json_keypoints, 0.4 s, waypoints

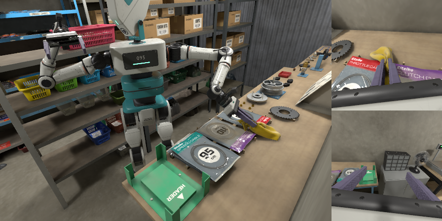R 336 -328 471, 93 22 -29, 23 -97 0, 128. L 566 490 62, 53 62 -57, 76 -65 0, 11. Base. Camera 1199 -106 610, -85 19 -50, 25 97 -7
{"right": {"points": [224.0, -354.0, 506.0, 318.9, -255.8, 470.9, 352.7, -399.9, 471.3]}, "left": {"points": [502.4, 414.7, 130.3, 578.2, 479.4, 61.7, 554.4, 499.7, 61.7]}, "base": [0.0, 0.0, 0.000]}

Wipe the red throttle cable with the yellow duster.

{"right": {"points": [224.1, -354.1, 505.6, 319.0, -256.0, 470.5, 352.8, -400.1, 470.9]}, "left": {"points": [502.5, 389.2, 114.5, 587.2, 439.6, 44.9, 571.2, 459.8, 44.9]}}
